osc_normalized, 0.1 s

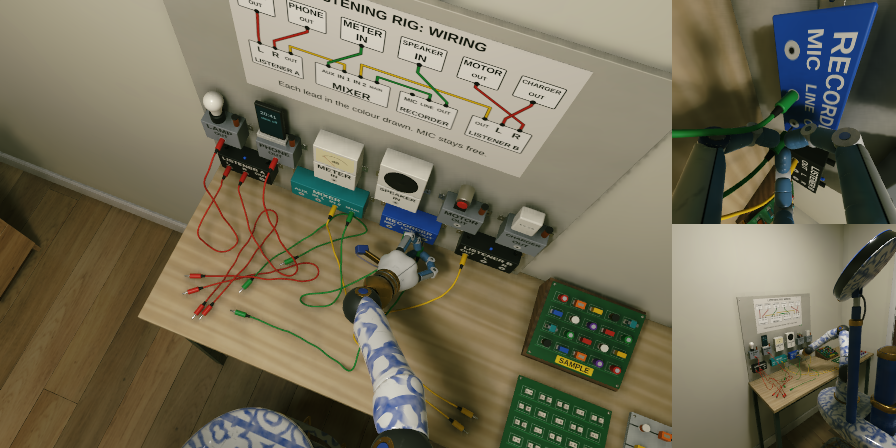R 660 -121 111, 80 -27 -53, 33 -54 77, 8, tips 0 -14 132, 8 4 132, -12 6 132. Base. Camera 199 -93 1282, 35 13 -93, 38 -92 1

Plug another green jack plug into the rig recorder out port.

[0.009, -0.002, -0.004, -0.001, -0.015, -0.014, 1.00, 0.000, 0.000, 0.000, 0.000, 0.000, 0.000, 0.000, 0.000, 0.000, 0.000, 0.000, 0.000]
